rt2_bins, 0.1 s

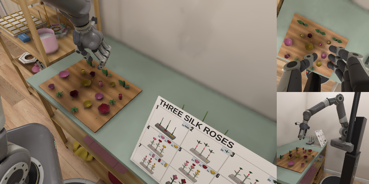R 401 422 219, 17 15 -97, 75 -66 3, 34, tips 0 -29 176, 30 27 178, 0 27 178, -30 27 178. Camera 268 -271 764, 31 60 -74, 91 -42 3

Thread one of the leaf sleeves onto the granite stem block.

0 128 128 125 129 127 115 198 128 128 128 128 128 128 128 128 128 128 128 128
